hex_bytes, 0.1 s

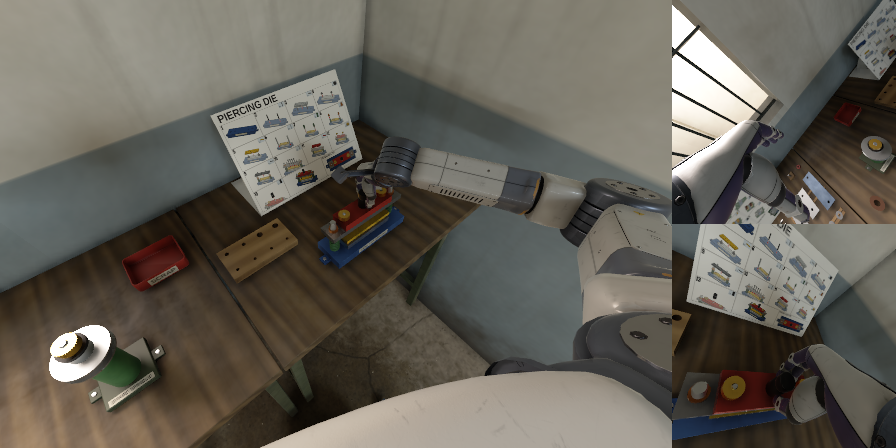R 75 526 511, 1 100 0, -19 0 98, 17, tips 13 31 124, 24 68 125, 5 58 123, -10 43 56, -22 41 51. L -590 137 33, 0 100 0, 35 0 -94, 96, tips 15 12 123, 21 -106 124, 4 -106 125, -13 -107 122, -28 -104 102. Base. Head -20 51. Camera 1517, 0 77 63, 100 0 0

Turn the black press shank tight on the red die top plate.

80080080080E802697BDB8057D88037FD81D801802833808803802810800800800800800800800800800000800800800800800800800800800800800800800800800800800800800800
